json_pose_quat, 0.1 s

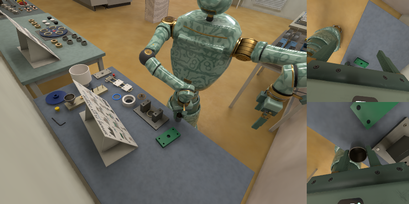R 415 71 73, 0 0 -100, 65 -76 0, 43. L 435 389 329, 0 1 -100, 100 0 0, 110. Base. Camera 1009 191 792, -61 -32 -73, -53 85 7
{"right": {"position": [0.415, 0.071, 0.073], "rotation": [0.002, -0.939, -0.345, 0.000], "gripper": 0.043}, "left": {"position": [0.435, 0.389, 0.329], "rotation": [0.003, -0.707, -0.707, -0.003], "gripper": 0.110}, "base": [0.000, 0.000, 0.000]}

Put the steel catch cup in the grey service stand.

{"right": {"position": [0.421, 0.043, 0.126], "rotation": [-0.001, -0.930, -0.368, 0.001], "gripper": 0.033}, "left": {"rotation": [0.003, -0.708, -0.706, -0.003]}}
